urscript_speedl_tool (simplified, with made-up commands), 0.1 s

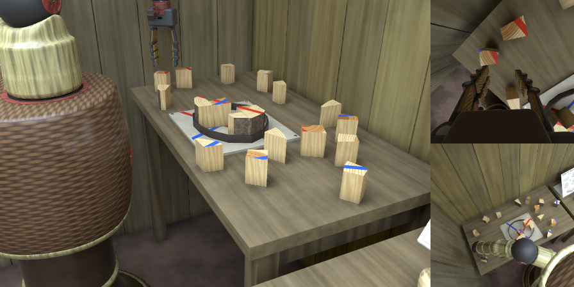R -181 369 1419, 1 100 -1, 96 -1 -26, 58. Base. Camera 497, -1 44 90, 100 1 0

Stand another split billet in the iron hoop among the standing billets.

speedl(in_tool([0.066, -0.085, 0.029, 0.00, 0.00, 0.00]), a=5)
rq_move(143)
set_base([0.000, 0.000, 0.00])
